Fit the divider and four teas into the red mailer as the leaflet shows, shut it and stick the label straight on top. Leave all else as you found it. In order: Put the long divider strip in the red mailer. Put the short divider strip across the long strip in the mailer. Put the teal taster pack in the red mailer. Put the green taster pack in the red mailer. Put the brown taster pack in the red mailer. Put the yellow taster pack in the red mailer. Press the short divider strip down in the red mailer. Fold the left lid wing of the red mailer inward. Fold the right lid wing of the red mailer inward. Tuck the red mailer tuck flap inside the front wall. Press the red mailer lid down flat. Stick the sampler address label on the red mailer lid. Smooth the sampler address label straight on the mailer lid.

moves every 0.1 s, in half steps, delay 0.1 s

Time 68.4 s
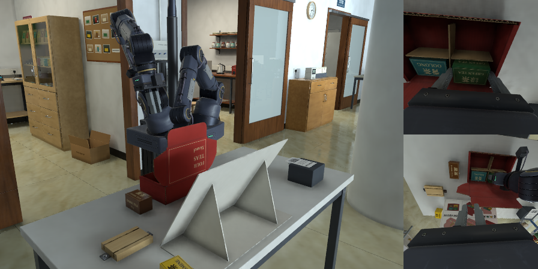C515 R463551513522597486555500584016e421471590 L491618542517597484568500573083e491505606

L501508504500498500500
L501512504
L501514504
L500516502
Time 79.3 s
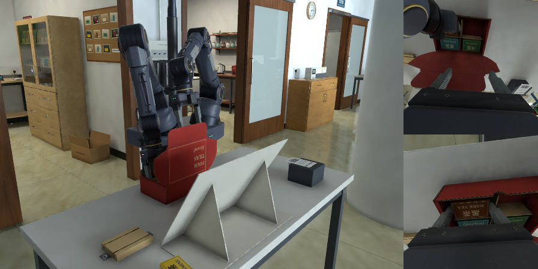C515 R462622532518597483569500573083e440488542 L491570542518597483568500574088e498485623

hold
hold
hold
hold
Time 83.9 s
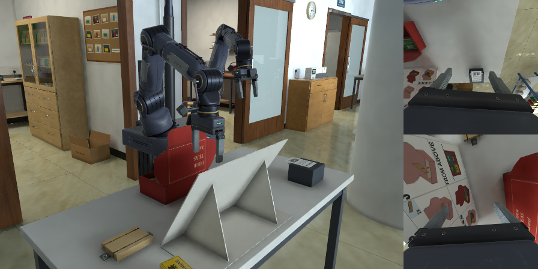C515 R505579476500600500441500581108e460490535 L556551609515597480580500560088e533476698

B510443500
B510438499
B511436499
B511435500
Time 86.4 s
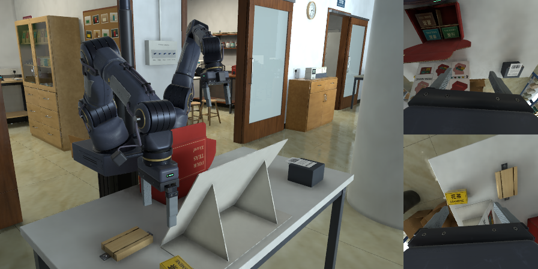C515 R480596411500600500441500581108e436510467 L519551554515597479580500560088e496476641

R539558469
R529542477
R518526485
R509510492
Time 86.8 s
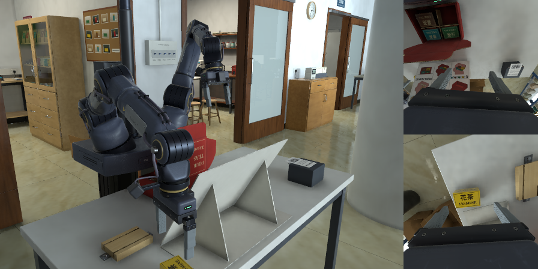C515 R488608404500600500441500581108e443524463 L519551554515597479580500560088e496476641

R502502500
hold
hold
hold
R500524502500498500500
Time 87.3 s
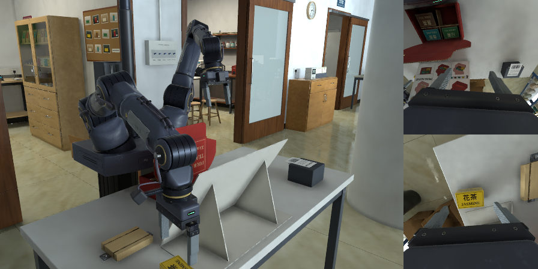C515 R489608404500600500441500581108e443525463 L519551554515597479580500560088e496476641

R502550500
R500562500500498500500
R500556500498498500500
R498546500
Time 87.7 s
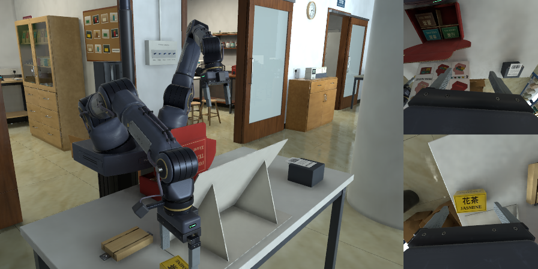C515 R489617403500600500440500580108e445531462 L519551554515597479580500560088e496476641

R498534502
R498520502
hold
hold
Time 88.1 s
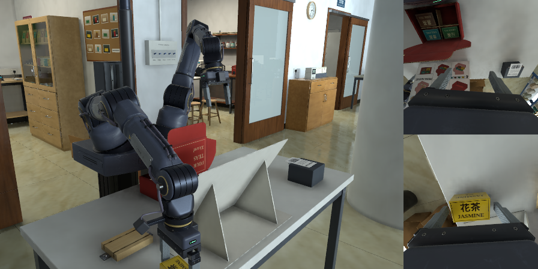C515 R489625403500600500440500580108e446536461 L519551554515597479580500560088e496476641

R498498502500500500469
hold
hold
hold
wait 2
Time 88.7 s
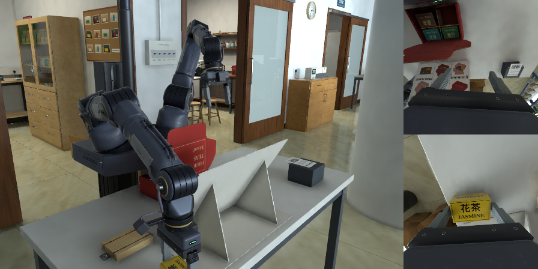C515 R489626403500600500440500580087e446536461 L519551554515597479580500560088e496476641

hold
hold
hold
R498498502500500500493
R498498502500500500504
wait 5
R500476502
R500450502
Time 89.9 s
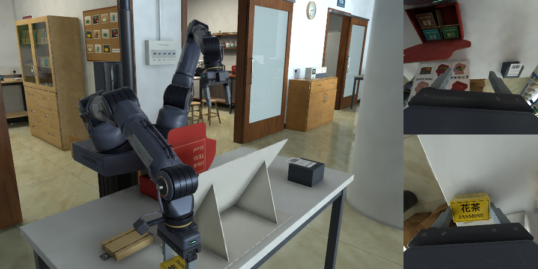C515 R489625403500600500440500580083e445535461 L519551554515597479580500560088e496476641

R500432502
R498428502
R498420500
R491420506
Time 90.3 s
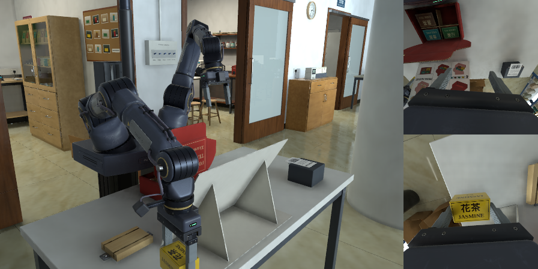C515 R489611403500600499440500580083e444526463 L519551554515597479580500560088e496476641

R461436523
R428458540
R403478553
R396494558
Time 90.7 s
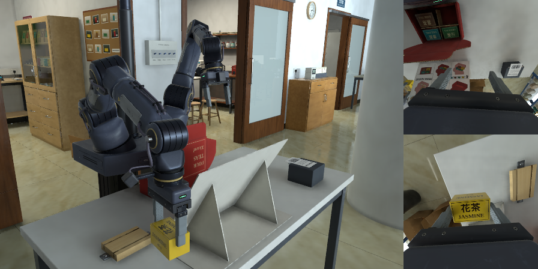C515 R479599409500600499440501580083e433507467 L519551554515597479580500560088e496476641

R393504561
R391510561
R394516558
R394520558
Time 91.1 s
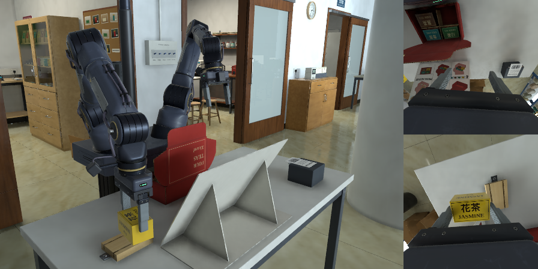C515 R455601421500600499440501580083e417493473 L519551554515597479580500560088e496476641

R396522558
R398524558502502500500
R396530558
R398536558
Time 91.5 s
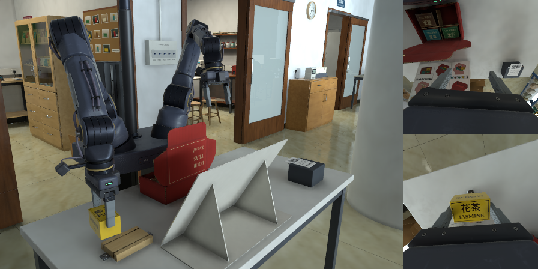C515 R436606432500600500440500580083e408489477 L519551554515597479580500560088e496476641

R409538552
R418540546
R437536535
R459526523
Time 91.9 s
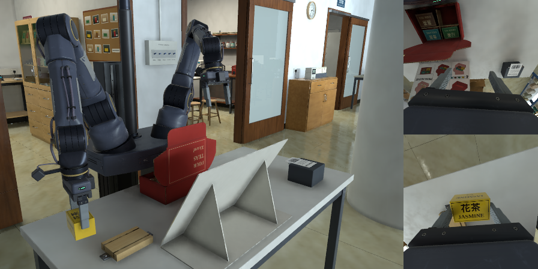C515 R414615444500600500440500580083e398488478 L519551554515597479580500560088e496476641

R478526514
R493530507
R498532502
R500532500
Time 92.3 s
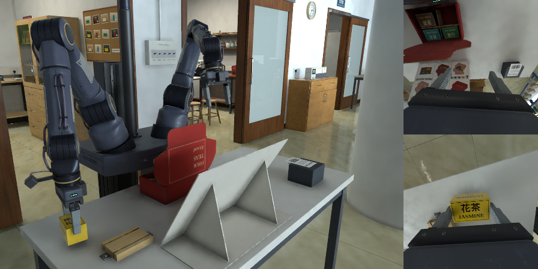C515 R410621446500600500440500580083e398490475 L519551554515597479580500560088e496476641

R500520502
hold
hold
hold
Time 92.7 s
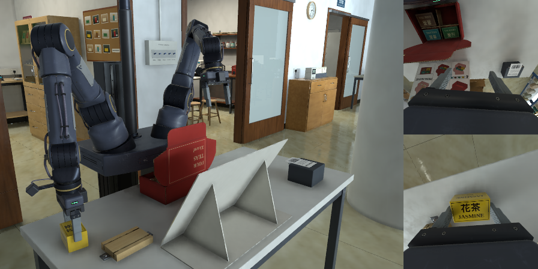C515 R410626446500600500440500580083e400494472 L519551554515597479580500560088e496476641

hold
hold
R500500502
hold
hold
R500500502500500500525
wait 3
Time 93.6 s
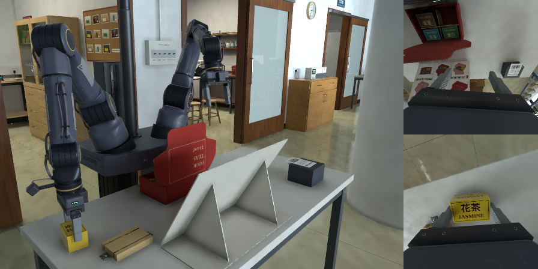C515 R410626446500600500441500580084e400494472 L519551554515597479580500560088e496476641

hold
hold
R500490502e505494505 L491502495500504500520
R500470502e499478520 L474510478500512502500
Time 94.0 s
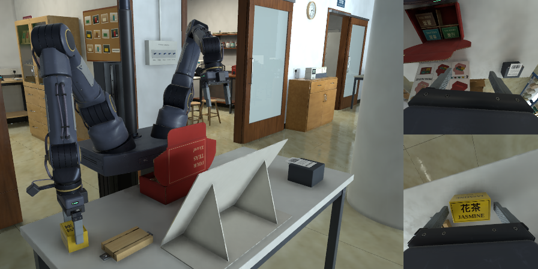C515 R410626446500600500440500580108e400493472 L519551553515597479580500560088e496476640

R499450504500504500500e490466536 L454520455502522502500
R495434507500512498500e480456550 L432530434502532502500
R492434515499526494500e477454557 L418536420503538504500
R487448529496548490500 L411538414501542504500
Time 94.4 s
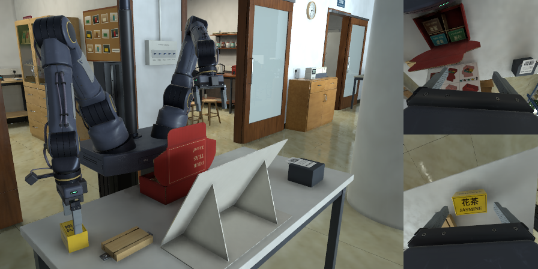C515 R410614447501600499446501584108e397484482 L508556542510597479590500544108e493470624

R484466537496564487500 L409536414499542504500
R484470539495568485500 L411536418499542504500
R483470541497570484500 L411536416499542504500
R483470541501568482500 L411536416497540505500
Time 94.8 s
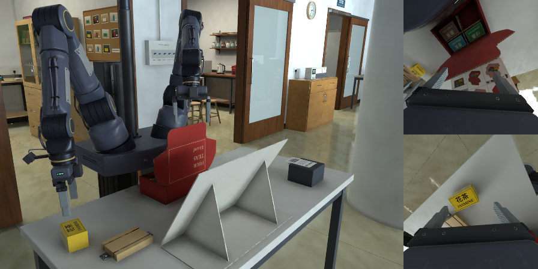C515 R407606455510599494490507599108e391478494 L488565523501598478599502514108e487467600

R482470539503566481500 L411536416495538505500
R484472537503562481500 L413534417495538505500
R488476535503556483500 L413534417494538503500
R490480526504544487500 L411536414492538503500
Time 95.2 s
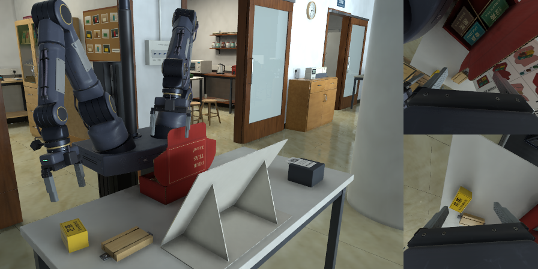C515 R404601462518598489534504594108e387474503 L472572507493597478599505489108e484470584

R495488517503526491500 L411536416492536503500
R498494511 L413534415492534503500
R499498504500502500500 L411536416492534503500
R500498502 L411538416492534503500e470560416
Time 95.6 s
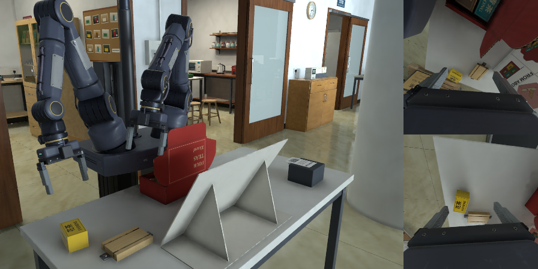C515 R402598465522597486555500584108e386472510 L450581486484596477591506459108e477482559

L413542415490532504500e466568418
L415542417490530504500e467574422
L413544417490530504500
L418548420488530504500
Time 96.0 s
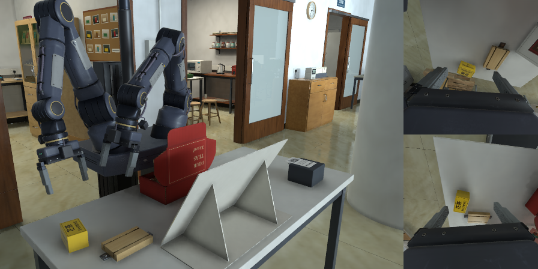C515 R402598465522597486555500584108e386472510 L431591467476594477579505439108e470498542

L422552424488530502500
L432554430490526502500
L442550443490522504500
L461540460492514501500
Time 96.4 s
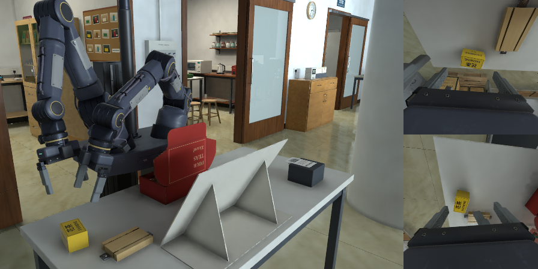C515 R402598465522597486555500584108e386472510 L416601453470593477566502425108e464515532

L478524477494508501500
L490510489
L500500498498502500500
hold
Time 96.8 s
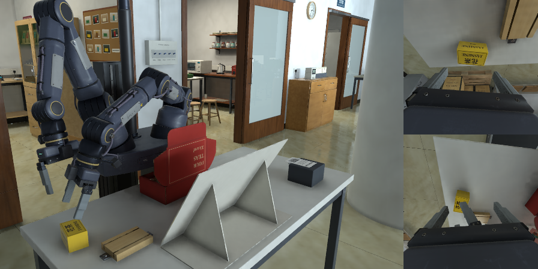C515 R402598465522597486554500584108e386472510 L410608446468592476560500420108e460527528

hold
hold
L500520502
L499542504
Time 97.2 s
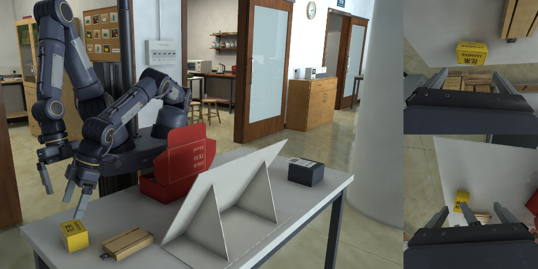C515 R402598465522597486554500584108e386472510 L411609446468591476559500419108e460528527

L499552504498500500500
L500546502
L501542504
L500532502
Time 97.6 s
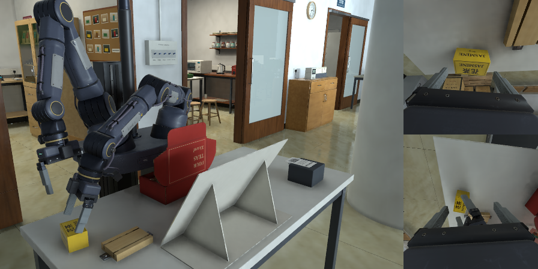C515 R402599465522597486554500584108e386472510 L410620446467591475559499419108e459534526

L500518502
L500504502
hold
L501498504500502500469
hold
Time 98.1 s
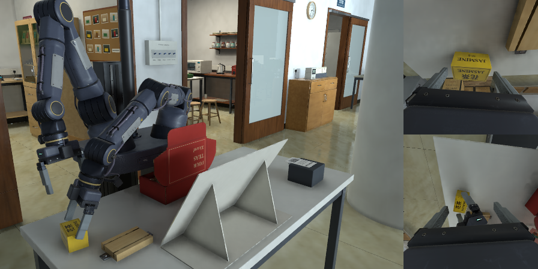C515 R402598465522597486554500584108e386472510 L410623446467591475559499419108e459536526

hold
hold
hold
hold
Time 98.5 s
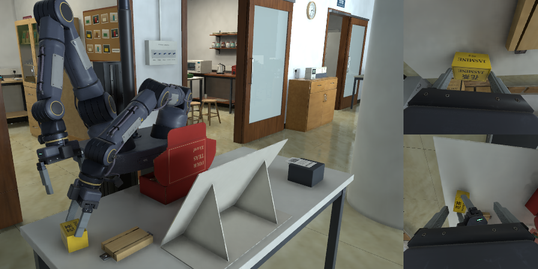C515 R402598465522597486554500584108e386472510 L411622446467591476559500419084e459536526

hold
L499498504500500500493
L499498504500500500504
L500498502
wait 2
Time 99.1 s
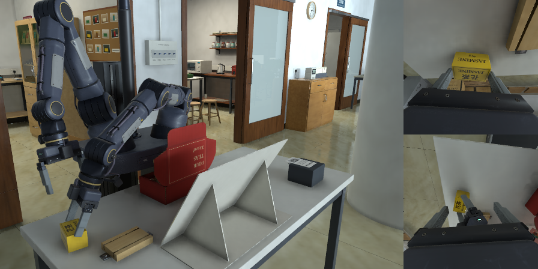C515 R402599465522597486554500584108e386472510 L410622446467591476559500419083e459536526

hold
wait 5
L501472504
L501444504
L503422506500498500500
